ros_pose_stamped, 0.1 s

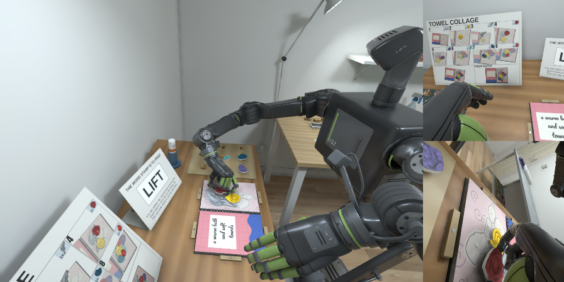R 496 -40 863, 17 40 -90, -81 58 11, 28, tips 17 18 107, 17 77 108, 6 45 64, -10 43 57, -22 41 52. L 449 298 1059, 11 -46 -88, -97 -25 1, 96, tips 15 12 123, 21 -106 124, 4 -106 125, -13 -107 122, -28 -104 102. Base. Camera 623 543 1454, -12 -85 -52, -99 12 3
right_pose: {position: {x: 0.4962, y: -0.0404, z: 0.8633}, orientation: {x: -0.437, y: 0.871, z: 0.146, w: 0.170}}
right_gripper: {position: 0.0276}
right_thumb: {thumb_x: 0.0165, thumb_y: 0.0182, thumb_z: 0.1066}
right_index: {index_x: 0.0165, index_y: 0.0769, index_z: 0.1078}
right_middle: {middle_x: 0.0065, middle_y: 0.0447, middle_z: 0.0643}
right_ring: {ring_x: -0.0100, ring_y: 0.0427, ring_z: 0.0573}
right_little: {little_x: -0.0217, little_y: 0.0414, little_z: 0.0524}
left_pose: {position: {x: 0.4492, y: 0.2984, z: 1.0587}, orientation: {x: 0.768, y: -0.593, z: 0.191, w: 0.151}}
left_gripper: {position: 0.0960}
left_thumb: {thumb_x: 0.0150, thumb_y: 0.0120, thumb_z: 0.1231}
left_index: {index_x: 0.0211, index_y: -0.1057, index_z: 0.1242}
left_middle: {middle_x: 0.0040, middle_y: -0.1062, middle_z: 0.1253}
left_ring: {ring_x: -0.0125, ring_y: -0.1069, ring_z: 0.1215}
left_little: {little_x: -0.0282, little_y: -0.1044, little_z: 0.1022}
base: {forward: 0.0000, left: 0.0000, turn_left: 0.000}

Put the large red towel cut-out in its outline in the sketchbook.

right_pose: {position: {x: 0.4959, y: -0.0414, z: 0.8623}, orientation: {x: -0.440, y: 0.869, z: 0.148, w: 0.170}}
right_gripper: {position: 0.0125}
right_thumb: {thumb_x: 0.0169, thumb_y: 0.0211, thumb_z: 0.1057}
right_index: {index_x: 0.0172, index_y: 0.0718, index_z: 0.1068}
right_middle: {middle_x: 0.0065, middle_y: 0.0447, middle_z: 0.0642}
right_ring: {ring_x: -0.0101, ring_y: 0.0429, ring_z: 0.0571}
right_little: {little_x: -0.0211, little_y: 0.0406, little_z: 0.0523}
left_pose: {position: {x: 0.4489, y: 0.2980, z: 1.0589}, orientation: {x: 0.768, y: -0.593, z: 0.191, w: 0.150}}
left_thumb: {thumb_x: 0.0150, thumb_y: 0.0119, thumb_z: 0.1231}
left_index: {index_x: 0.0211, index_y: -0.1056, index_z: 0.1242}
base: {forward: 0.0000, left: -0.0001, turn_left: 0.000}
